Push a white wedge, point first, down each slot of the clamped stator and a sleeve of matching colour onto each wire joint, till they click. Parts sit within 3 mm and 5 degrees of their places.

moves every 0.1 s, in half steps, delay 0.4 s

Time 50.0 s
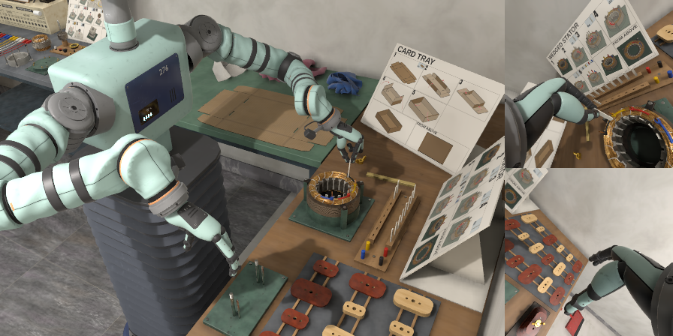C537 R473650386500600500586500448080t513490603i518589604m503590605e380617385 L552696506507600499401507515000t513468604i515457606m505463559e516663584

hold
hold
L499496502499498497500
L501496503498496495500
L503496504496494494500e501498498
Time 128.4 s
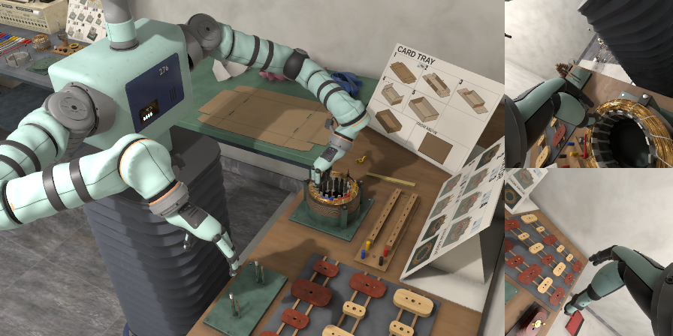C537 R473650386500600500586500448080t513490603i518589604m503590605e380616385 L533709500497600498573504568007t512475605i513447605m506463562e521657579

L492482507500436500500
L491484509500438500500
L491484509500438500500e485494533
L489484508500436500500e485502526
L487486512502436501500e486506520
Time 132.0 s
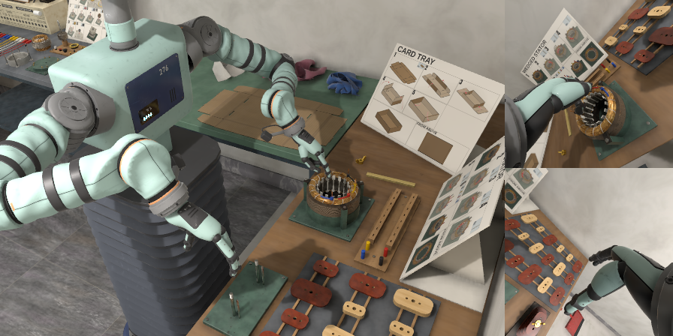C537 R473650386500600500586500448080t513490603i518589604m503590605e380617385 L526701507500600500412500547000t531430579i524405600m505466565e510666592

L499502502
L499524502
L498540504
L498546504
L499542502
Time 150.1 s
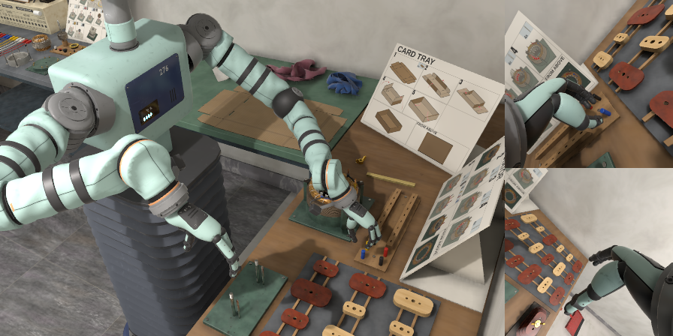C537 R473650386500600500586500448080t513490603i518589604m503590605e380616385 L554725461505600498415505552023t513480605i520444605m505444605e513670545

L499512502t499495500i500505500m500505500
L501524503
L501520503498502499500t500495500i500505500m500505500
L499512502t500495500i500505500m500505500
L498504504t500495500i500505500m500505500
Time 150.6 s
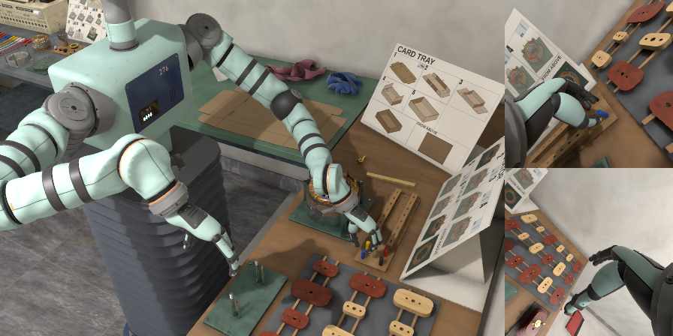C537 R473650386500600500586500448080t513490603i518589604m503590605e380617385 L555728460506600497415506552021t513478605i520444605m505444605e513671544

Lt500495500i500505500m500505500
Lt500495500i500505500m500505500
Lt500498499i500501499m500501499
Lt501494498i499502499m500502499
L499496502
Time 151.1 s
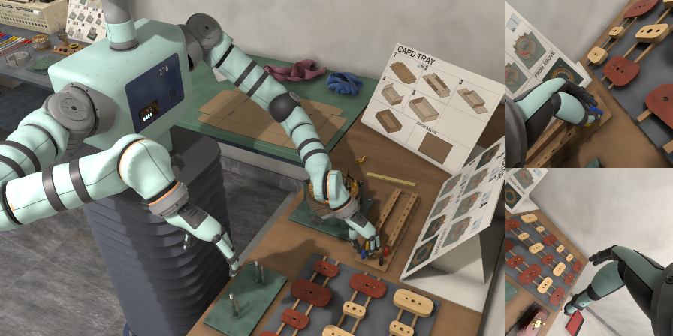C537 R473650386500600500586500448080t513490603i518589604m503590605e380617385 L555733459506600496415507553007t513471605i520451605m505452605e511672543

L499486502t501493498i499503499m500503499
L498470504t500494498i500504499
L496454512t500495499m500502499
L489442521
L481438542e518492552
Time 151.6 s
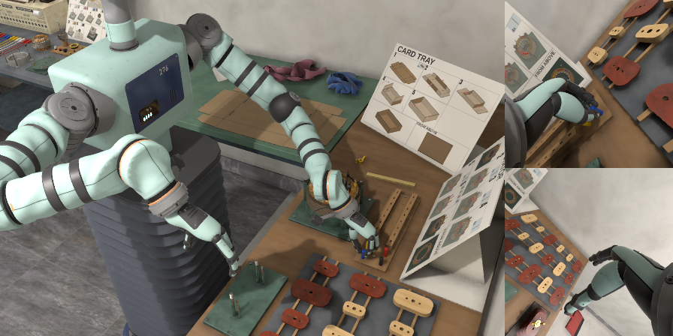C537 R473650386500600500586500448080t513490603i518589604m503590605e380617385 L555733460506600496415507553003t513469605i520452606m505454606e511672543

L473436558
L468440567t500494498
L465444572
L465448574
L465452574
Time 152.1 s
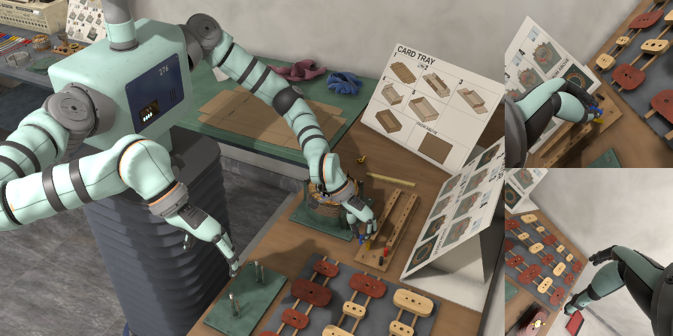C537 R473650386500600500586500448080t513490603i518589604m503590605e380617385 L553720464506600496415507553002t513469605i521453606m505454605e514671552

L467462569e499484563
L472472560
L478486543
L486498527
L493502514
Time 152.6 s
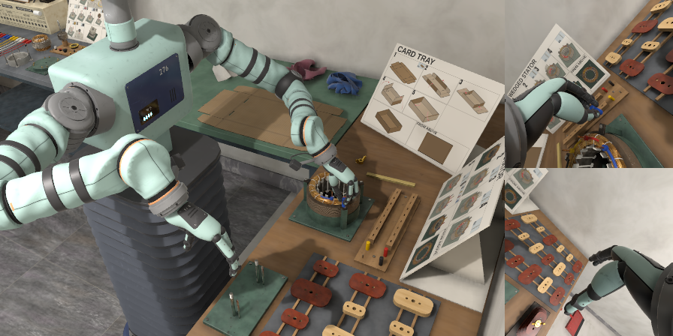C537 R473650386500600500586500448080t513490603i518589604m503590605e380617385 L544705483507600496415508553002t513468605i521453606m505454605e515669572

hold
hold
hold
hold
L495502504498500495500
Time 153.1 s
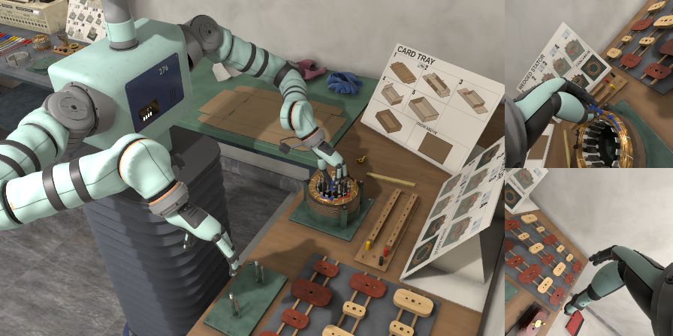C537 R473650386500600500586500448080t513490603i518589604m503590605e380617385 L539702493506600496415507553002t513468605i521453606m505454605e514667582

L495506504497500492500
L496508503
L499508502498500499500
L499508502
L499508502
L499508502
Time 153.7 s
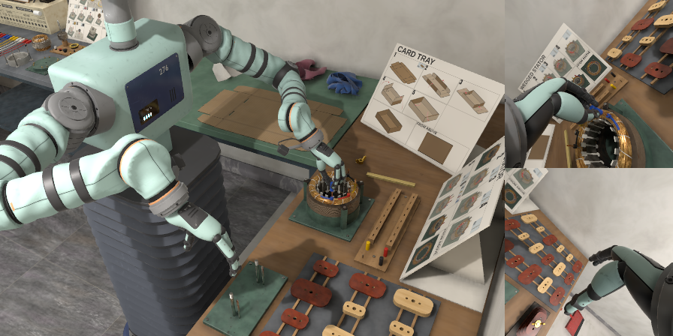C537 R473650386500600500586500448080t513490603i518589604m503590605e380617385 L539703493509599495416510553002t513468605i521453606m505454605e513668583

L499508502
L499508502
L499510502
L498510504
L498504504
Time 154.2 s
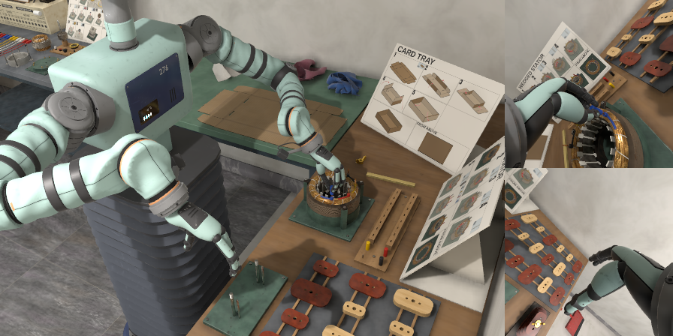C537 R473650386500600500586500448080t513490603i518589604m503590605e380617385 L539706493509599495416511553002t513468605i521453606m505454605e512670583

L499500502i498504498
L499500502
hold
Lt501496499i499504499
Lt500498500i500502500m500501500
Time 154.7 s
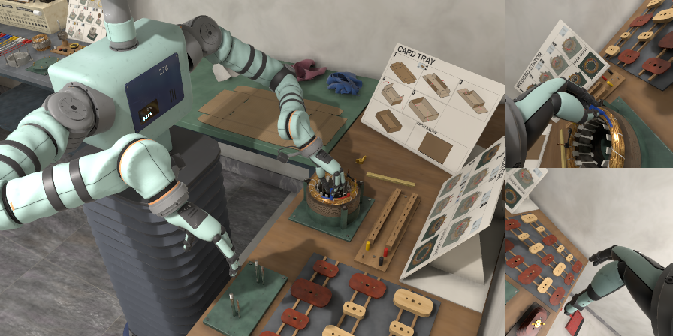C537 R473650386500600500586500448080t513490603i518589604m503590605e380617385 L539709494509599495416511553001t513467604i521453606m505454605e511671583

Lt500501500i500501500m500499500
Li500499500
Lt500502500i500498500m500498500
Lt500502500i500498500m500498500
Lt500504500i500497500m500496500
Lt500508500i500492499m500490500
hold
Li500496500m500495500
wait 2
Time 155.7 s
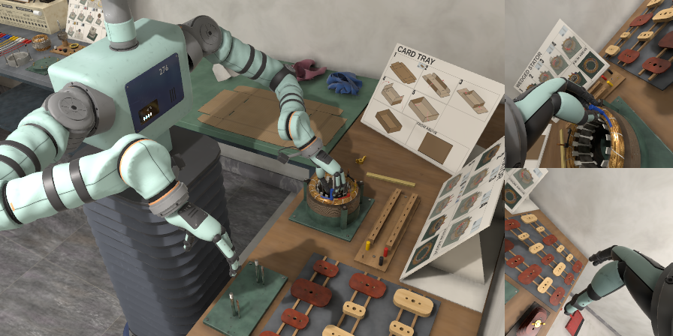C537 R473650386500600500586500448080t513490603i518589604m503590605e380617385 L539709494509599495416511553008t513470605i520450606m505451605e511671583

hold
L499496502
hold
L499496502
hold
L499496502
hold
L499488502
L499478502
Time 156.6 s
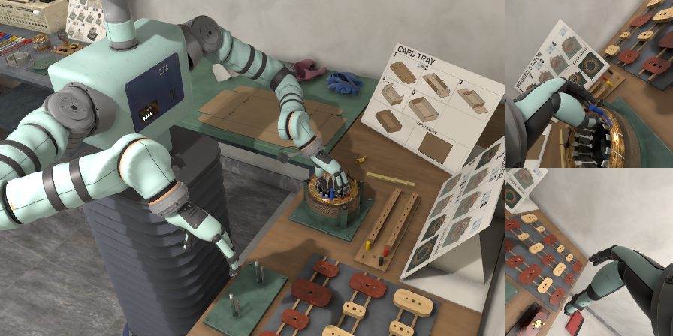C537 R473650386500600500586500448080t513490603i518589604m503590605e380617385 L539709493509599495416511553021t512477605i520444606m505443605e511671583

L505470491
L515466476
L529480456
L543504439
L547520430e518496426
L547530430500500500500
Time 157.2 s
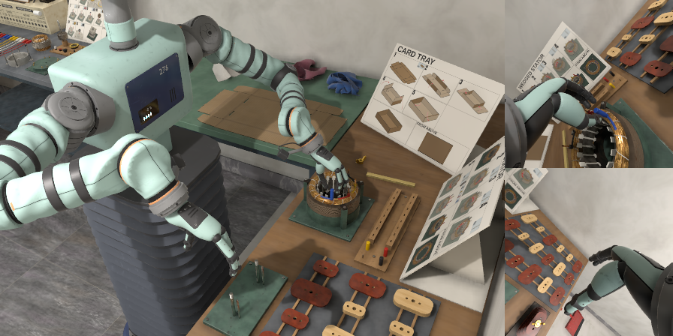C537 R473650386500600500586500448080t513490603i518589604m503590605e380617385 L539705493509599495416511553021t512477605i520444606m505443605e512670582

L545536433499500502500
L543540434499500502500
L542544436500500500500
L543546439500500500500
L536548447500500500500
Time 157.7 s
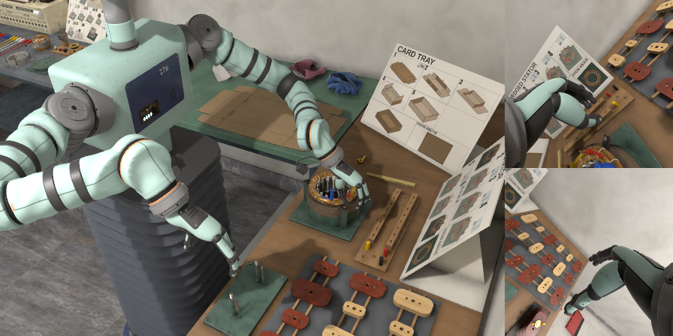C537 R473650386500600500586500448080t513490603i518589604m503590605e380617385 L551708476509600496415510553021t512477605i520444606m505443605e517668565

L529546456499500502500
L522538471
L512526486
L504514497
L499504502
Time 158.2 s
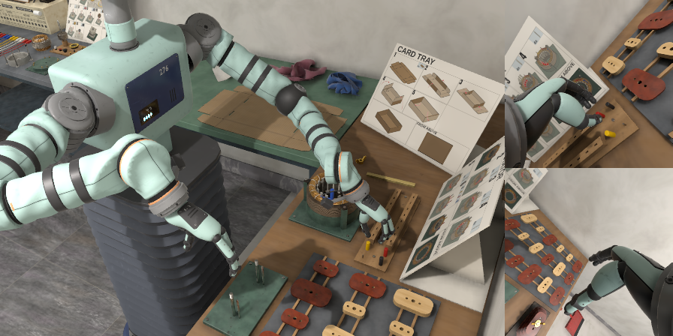C537 R473650386500600500586500448080t513490603i518589604m503590605e380617385 L562721458506600497415507552021t512477605i520444606m505443605e515666542

L498500504
hold
Lt500499500i500502500m500501500
L499506502t500494500i500506500m500505500
L499518502i500506500
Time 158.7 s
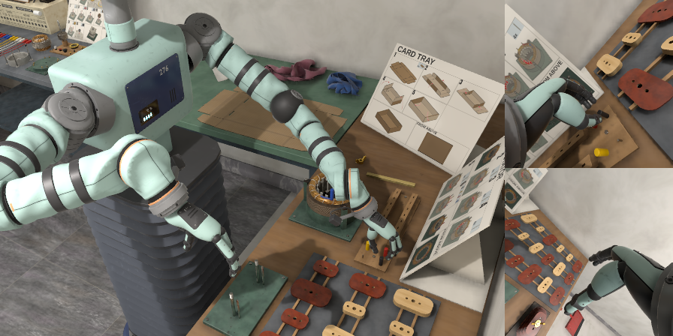C537 R473650386500600500586500448080t513490603i518589604m503590605e380616385 L566728453505600496415506552021t512477605i520444606m505443605e512665532

L500520504t500494500i500507500m500505500
L498516504t500495500i500507500m500505500
L498508504t500495500i499507500m500505500
Lt500495500i499507500m500505500
Lt500500499m500506500
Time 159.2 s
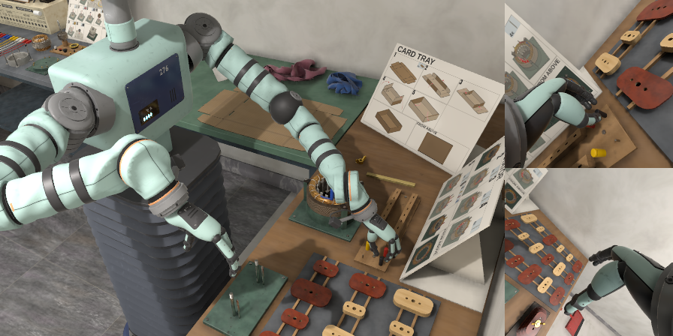C537 R473650386500600500586500448080t513490603i518589604m503590605e380617385 L566730453505600496415507553013t513474605i520448606m505447605e511665531

Lt500498499m500502500
Lt501492498i499504499m500502499
Lt501490498m500501498
L498490504t501492498i500502499
L498476504
